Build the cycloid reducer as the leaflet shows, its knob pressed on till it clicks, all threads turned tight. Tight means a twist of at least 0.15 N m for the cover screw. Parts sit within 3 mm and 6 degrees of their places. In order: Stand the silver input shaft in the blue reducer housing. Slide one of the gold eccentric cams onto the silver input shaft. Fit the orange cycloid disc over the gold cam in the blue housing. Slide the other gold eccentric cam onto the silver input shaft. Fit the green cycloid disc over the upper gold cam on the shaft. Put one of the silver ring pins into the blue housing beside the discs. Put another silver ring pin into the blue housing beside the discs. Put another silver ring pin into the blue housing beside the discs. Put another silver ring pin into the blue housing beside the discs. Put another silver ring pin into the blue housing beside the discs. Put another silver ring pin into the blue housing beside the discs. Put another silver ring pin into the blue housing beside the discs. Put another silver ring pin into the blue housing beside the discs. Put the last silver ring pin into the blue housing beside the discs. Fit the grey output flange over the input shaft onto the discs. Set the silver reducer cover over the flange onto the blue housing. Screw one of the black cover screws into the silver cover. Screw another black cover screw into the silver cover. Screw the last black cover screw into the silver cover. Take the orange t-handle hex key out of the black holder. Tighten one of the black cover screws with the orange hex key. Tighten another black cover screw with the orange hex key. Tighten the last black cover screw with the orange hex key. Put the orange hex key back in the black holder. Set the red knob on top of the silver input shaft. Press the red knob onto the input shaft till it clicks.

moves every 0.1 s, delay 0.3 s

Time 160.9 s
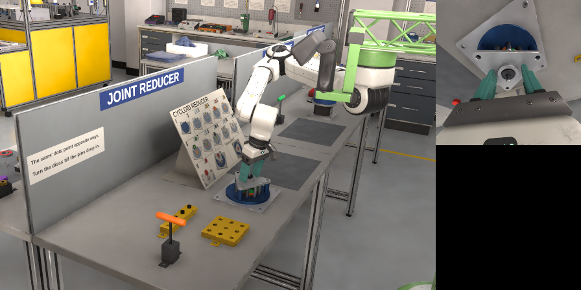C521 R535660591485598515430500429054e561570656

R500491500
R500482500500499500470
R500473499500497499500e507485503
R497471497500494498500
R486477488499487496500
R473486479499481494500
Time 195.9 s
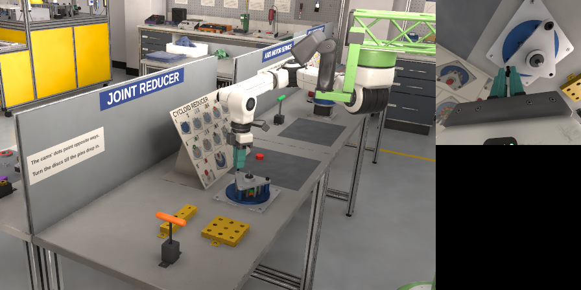C521 R527656604500600500542500409012e578585668

R501502501500492500500
R501503501500490500500
R501504500500490500500
R500506500500493500500
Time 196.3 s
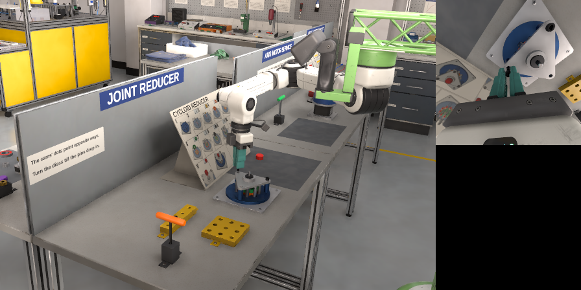C521 R527656604500600500545500411012e578585668

R500507500
R500507500
R500506500
hold
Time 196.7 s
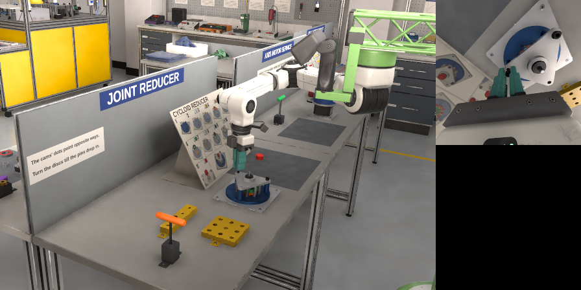C521 R527658604500600500555500417012e578586668

R500501500501500501500
hold
hold
R500501500500525500500e501507500
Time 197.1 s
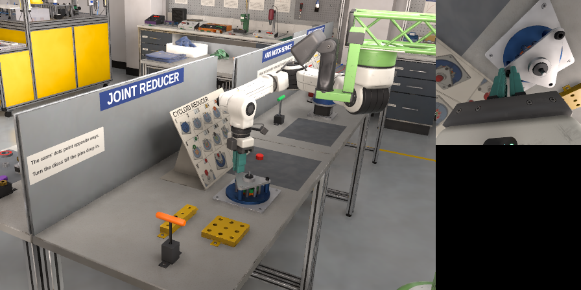C521 R527660604500600499555499417012e578587668

R500501500500550500500
R500501500500562500500
R500501500500563500500e502511500
R500501500500564500500
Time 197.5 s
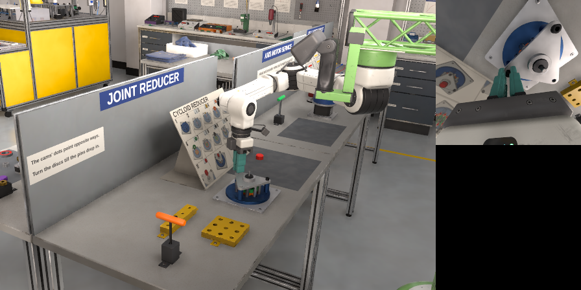C521 R527660604500600500536500407012e578588668

R500501500500564500500
R500501500500564500500e502513499
R500501500500563500500
R500501500500563500500
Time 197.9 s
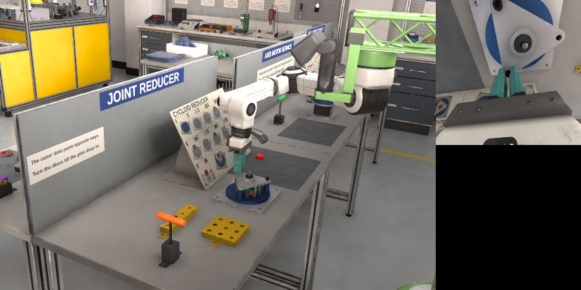C521 R527660604500600500450500414012e579592668

R500501501500564500500e503515499
R500501501500564500500
R500501501500564500500
R500501501500564500500e504517498
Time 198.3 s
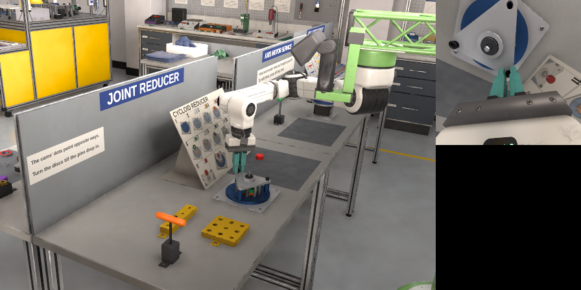C521 R527660604500600500401500485012e579596667

R500501501500564500500
R500501501500564500500
R501501501500563500500
R501501501500563500500e505519497
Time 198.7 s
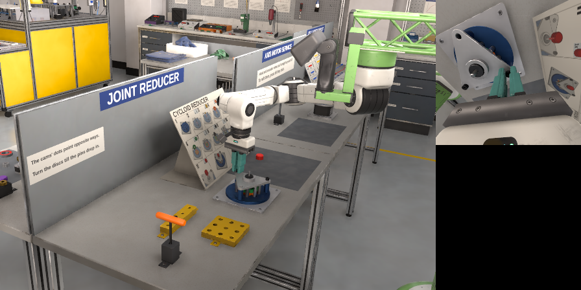C521 R526660604500600500427500568012e580602667

R501501501500564500500
R501501501500564500500
R501501501500564500500
R501501501499563500500e505523492
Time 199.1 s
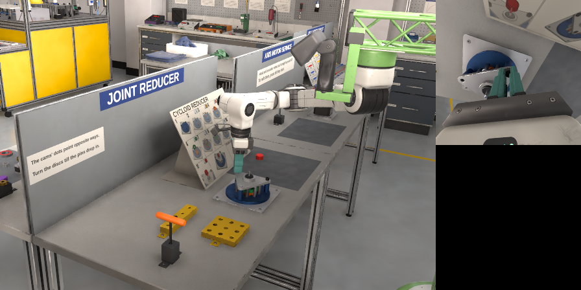C521 R526660604500600500507500600012e581609665

R501501500499563500500
R501501500500564500500
R501501500500564500500
R501501500500564500500e504526487
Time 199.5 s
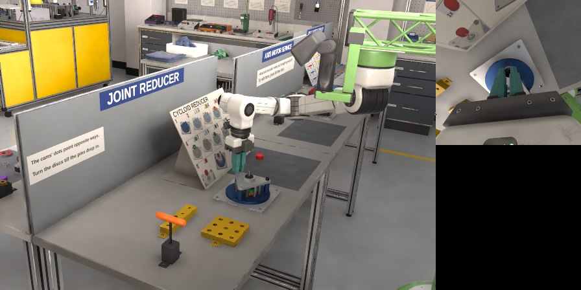C521 R526660604500600500582500557012e583617663

R501501500500560500510
R501501500500539500505
hold
R500501500500503500500
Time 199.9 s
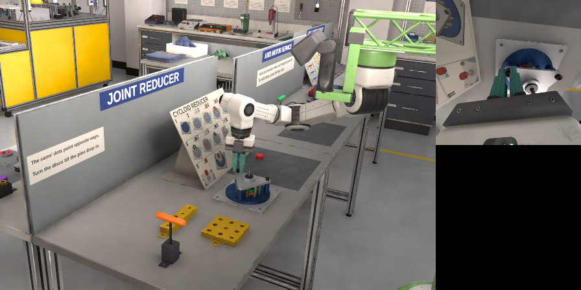C521 R527660604500600500596500471012e584626659

R500500499500497500500e500496503
R500499499500477500500e497473516
R500499500500455500500e495456523
R500499501500442500500
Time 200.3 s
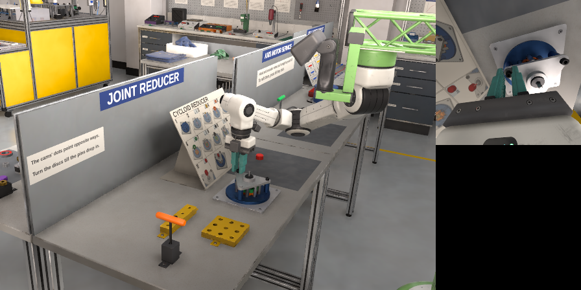C521 R527661604500600500586500450017e584630656

R500499500499438500500
R500498499499438500500
R500499500500438500500
R500499499500438500500
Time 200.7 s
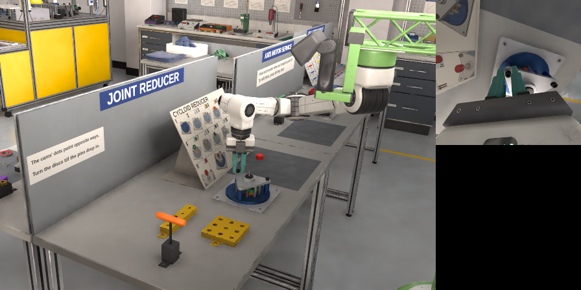C521 R527661604500600500599500512017e583617663

R500499499500437500500
R500499500500437500500e498487503
R500499500500438500500
R500500500500438500500
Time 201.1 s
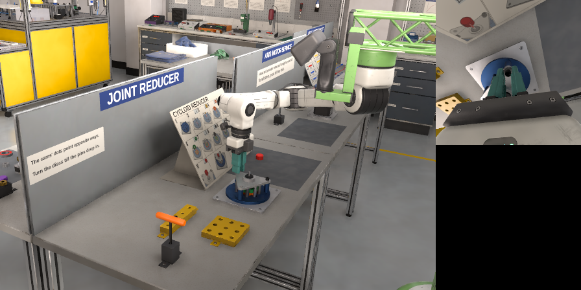C521 R527660604500600500554500584017e581608666

R500500500500437500500
R501500500500437500500
R500499500500438500500e499489502
R500499500500438500500
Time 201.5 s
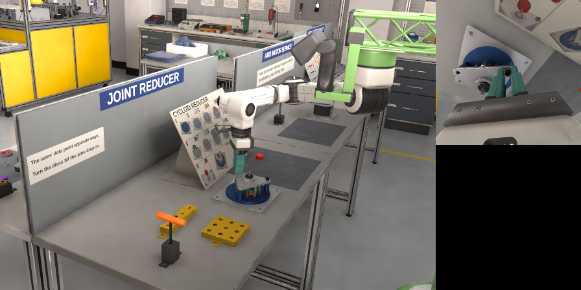C521 R527660604500600500468500595017e580602667

R500500500500438500500
R500500500500437500500
R500499500500437500500e498491500
R500499500500438499500
